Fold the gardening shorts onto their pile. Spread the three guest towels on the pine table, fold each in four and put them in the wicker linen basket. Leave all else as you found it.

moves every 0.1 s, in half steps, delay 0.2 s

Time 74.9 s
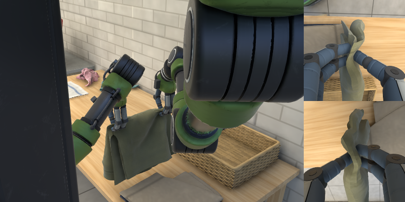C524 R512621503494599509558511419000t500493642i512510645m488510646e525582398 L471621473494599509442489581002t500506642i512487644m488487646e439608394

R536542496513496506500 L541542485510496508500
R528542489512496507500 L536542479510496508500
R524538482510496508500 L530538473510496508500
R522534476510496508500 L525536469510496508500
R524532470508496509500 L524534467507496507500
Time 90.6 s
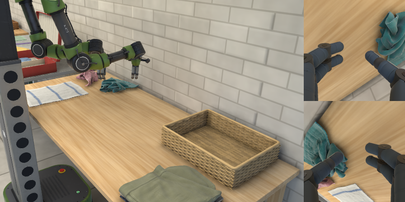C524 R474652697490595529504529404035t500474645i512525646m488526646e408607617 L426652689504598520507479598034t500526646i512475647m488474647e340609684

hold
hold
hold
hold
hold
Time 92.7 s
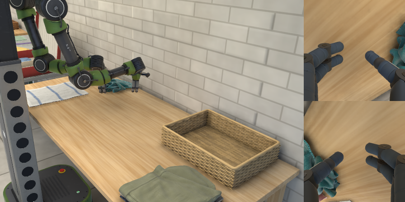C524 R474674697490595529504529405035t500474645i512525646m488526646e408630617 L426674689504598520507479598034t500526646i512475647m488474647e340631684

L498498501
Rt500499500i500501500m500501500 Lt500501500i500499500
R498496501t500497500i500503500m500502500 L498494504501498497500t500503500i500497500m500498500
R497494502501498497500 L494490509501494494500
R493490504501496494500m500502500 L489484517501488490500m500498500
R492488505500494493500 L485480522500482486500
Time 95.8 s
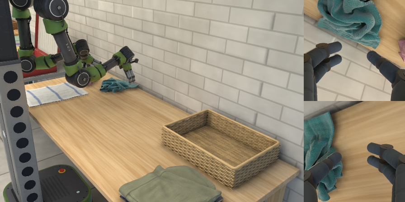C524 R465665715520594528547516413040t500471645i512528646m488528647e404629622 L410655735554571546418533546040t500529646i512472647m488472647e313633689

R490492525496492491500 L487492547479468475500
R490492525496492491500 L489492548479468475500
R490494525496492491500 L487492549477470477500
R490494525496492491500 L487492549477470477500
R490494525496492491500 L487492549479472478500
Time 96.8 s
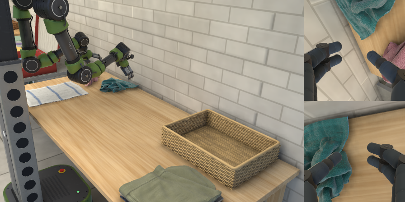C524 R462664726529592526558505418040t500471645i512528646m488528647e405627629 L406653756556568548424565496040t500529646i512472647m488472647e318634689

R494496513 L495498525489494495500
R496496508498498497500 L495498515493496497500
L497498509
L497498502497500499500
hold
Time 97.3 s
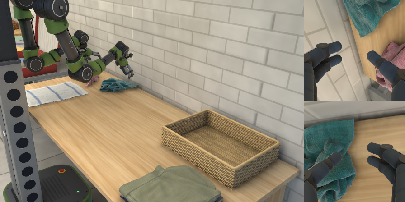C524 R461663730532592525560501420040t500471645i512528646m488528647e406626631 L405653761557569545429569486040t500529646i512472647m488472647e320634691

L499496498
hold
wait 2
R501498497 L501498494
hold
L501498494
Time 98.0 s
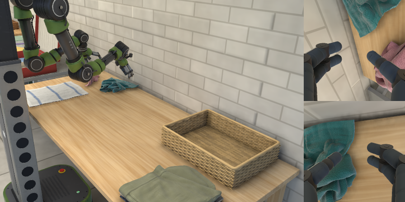C524 R461663730532591525560501420040t500471645i512528646m488528647e406626631 L404654762557569544429569485040t500529646i512472647m488472647e321634691

hold
hold
hold
L500496500499498496500
R500496500502498499500 L503496501499494491500
L504498502495490489500
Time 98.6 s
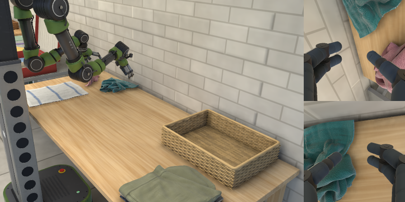C524 R461664730532591525560501420040t500471645i512528646m488528647e406626631 L405654762558569544429569485040t500529646i512472647m488472647e321634691

R499496503 L504498502491486487500
R501498504 L505498504486482485500
R501498509501498497500 L508500504483478485500
R501500509 L510500508479476483500
R501498509 L510502508478474481500
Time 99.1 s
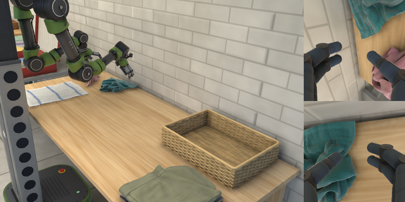C524 R461664731532591526560501420040t500471645i512528646m488528647e406626632 L406654763559567545438574473040t500529646i512472647m488472647e321634691

R501500509 L510502508475474480500
R501500509502498499500 L512504507474472481500
R501502509 L513504508472472483500
R503502508501498497500 L513506508470472484500
R503502508 L514506510470472484500
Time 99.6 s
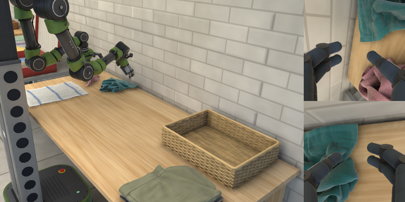C524 R462664733533591526561501421040t500471645i512528646m488528647e406626633 L408655764559567545454574451040t500529646i512472647m488472647e323633693

R503502508 L513508508468472485500
R501502509502498499500 L514508510468470488500
R501502509 L514508510469470489500
R502504511 L514508510468470492500
R504504509 L514508510470470494500
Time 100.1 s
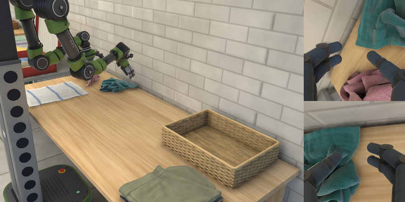C524 R463666735534590527562500422040t500471645i512528646m488528647e407625635 L412658767557571542476563426040t500529646i512472647m488472647e327633698

R503506508 L514508510469470496500
R503504508501500497500 L517508511470470498500
R503506508 L517508511471470500500
R504504509 L517510511471470500500
R504504509502498499500 L517510511474470500500
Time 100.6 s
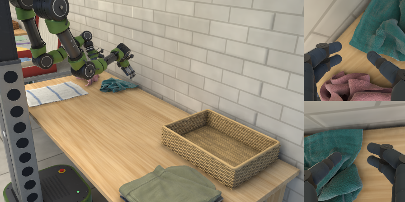C524 R463667738534590527562500422040t500471645i512528646m488528647e408624636 L415660769551578537495546412040t500529646i512472647m488472647e330632702

R502504511 L517510511476468499500
R503506508 L517512511477466501500
R503508508502500499500 L517514511478466500500
R503510508 L517516511479464497500
R504510509503500498500 L517518511481464496500
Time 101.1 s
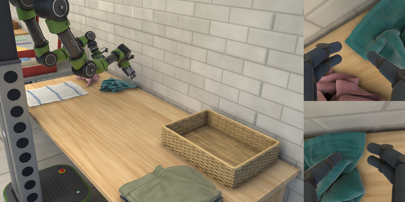C524 R464669740535589528563500422040t500471645i512528646m488528647e409623638 L418663772542585533516529406040t500529646i512472647m488472647e335630707

R504510509 L518518512481462496500
R504512509503500498500 L518520512482462495500
R504512509502500496500 L519522511482462495500
R504514509504500495500 L519524511484462494500
R503514508504502495500 L520524513486462493500
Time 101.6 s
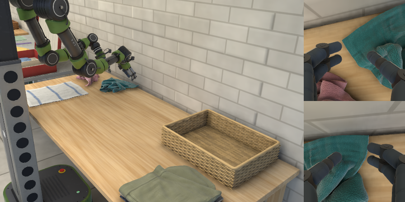C524 R465672743536588530563500422040t500471645i512528646m488528647e409622639 L422669775535589531545513412040t500529646i512472647m488472647e337629710

R503516508504502495500 L520526513486464493500
R503516508504500495500 L520524513488466493500
R503516508504500495500 L519524511488468493500
R502514506 L515522509489470495500
R501510504500500500500 L514520507491474494500
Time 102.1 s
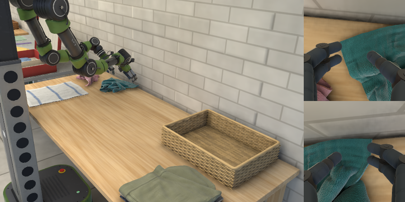C524 R466676745539586532563500422040t500471645i512528646m488528647e409622640 L427675778531590530567502425040t500529646i512472647m488472647e339629711

R498506501498500504500 L511514505492478496500
R497504499494500506500 L508510504495482496500
R498502497494500506500 L504504502
hold
L501498497
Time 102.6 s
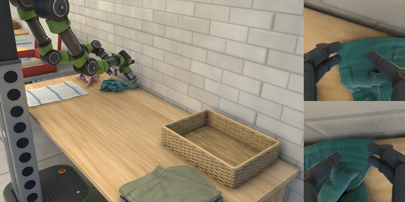C524 R466679746538587530563500422040t500471645i512528646m488528647e410621641 L429679780529591529577496436040t500529646i512472647m488472647e340628712

hold
hold
hold
R498508497 L501508497497500499500
R496522498 L501522497496500498500
R496530498 L499532496496500498500
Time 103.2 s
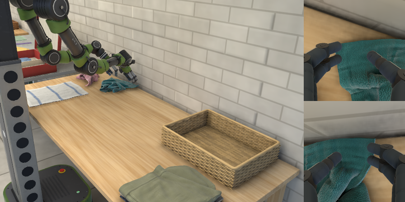C524 R466679746537588530563500422040t500471645i512528646m488528647e411620642 L429679780529591529578496437040t500529646i512472647m488472647e340628712

R499530498 L499532496496502498500
R499524498 L499526496496502498500
R499518498 L501518497498502497500
R499512498 L501512497498500497500
R498510497499500503500 L501508497
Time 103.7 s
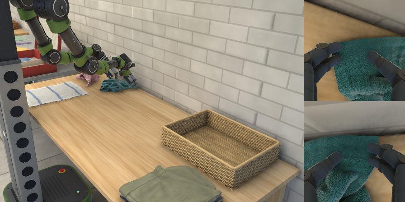C524 R466686746537588529562500422040t500471645i512528646m488528647e411620643 L430686779530592526577493437040t500529646i512472647m488472647e340628713

R494506494497500507500 L497504495495500503500
R491502489492500510500 L493502493491500508500
R487500487488500515500 L492502491489500512500
R486498485487500516500 L491502489488500515500
R484498487487500516500 L491500489488500515500m500498501
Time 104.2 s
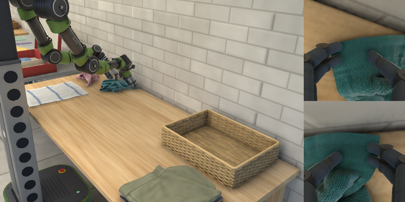C524 R465687745533591526563500422040t500471645i512528646m488528646e412619644 L429687779528593523577492437039t500529646i512472647m488473646e341628714

R483498485487500516500 L490500488488500515500
R484498487487500516500 L490500488487500513500m500497501
R484498487488500518500 L490500488487500513500
R484500487488500518500 L491500489488500515500
R485500484488500518500m500501501 L491500489488500515500m500497501
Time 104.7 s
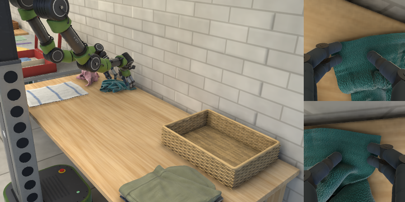C524 R461688742521596517563500422040t500471645i512528646m488528646e414616647 L427688777518597515578495438039t500529646i512472647m488473646e344626717

R486500485487500516500 L491500489488500515500
R485500484487500516500 L491500489487500513500
R483500485487500516500 L492498491489500512500m500497501
R483500485488500518500 L491500489490500514500
R483500485488500518500 L491500489490500514500
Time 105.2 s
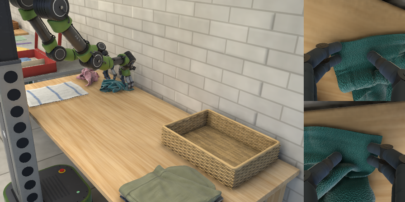C524 R458688740511599509563500422040t500471645i512528646m488527647e417614650 L426688775509599507578497438040t500529646i512472647m488472647e347624719

R484500487488500515500 L492500491490500514500
R488500489492500510500 L493498493492500510500
hold
hold
Ri500500501
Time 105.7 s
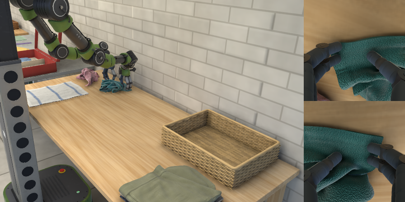C524 R455688737501600500563500422040t500471645i512528646m488528647e419610653 L424688774500600500578501438040t500529646i512472647m488471647e350622722

Lm500499500
Rm500502500
hold
L501500497
R499500498
hold
R499502498m500501500 L499500498m500501500
Lt500501500
L499502498
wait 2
